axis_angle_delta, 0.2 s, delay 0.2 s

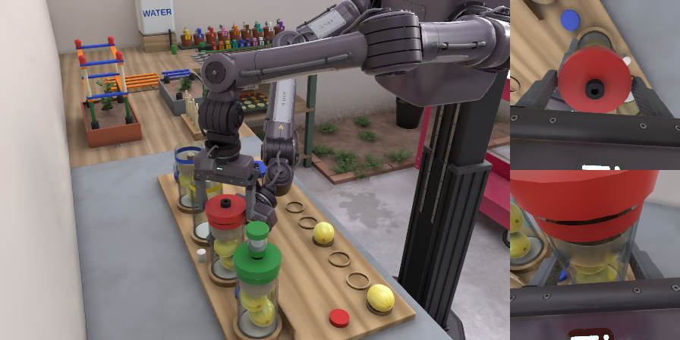R 619 193 100, 75 54 -38, 58 -81 0, 77. L 615 190 197, 0 0 -100, 82 -58 0, 95. Base. Camera 766 952 727, -24 -84 -49, -96 27 -1

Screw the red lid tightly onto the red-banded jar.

right position: 0.0 0.1 0.0; rotation: 0.53 0.73 0.43 0.3; gripper: 6.0
left position: 0.0 0.0 0.1; rotation: 0.02 -0.14 0.99 0.5; gripper: 7.4
base: 0.0 0.0 0.0
